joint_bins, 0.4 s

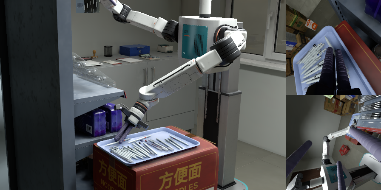R joints 126 69 86 92 131 85 -45, 567 -228 1417, 17 91 -37, 85 -32 -41, 116. L joints 91 35 56 86 23 47 50, 799 208 817, 71 1 -71, -34 -87 -35, 11. Torso joints 762. Camera 1714 1500 1436, -61 -75 -25, -78 63 2

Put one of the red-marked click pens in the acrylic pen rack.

128 128 128 128 128 128 128 255 131 129 128 130 130 129 126 24 128
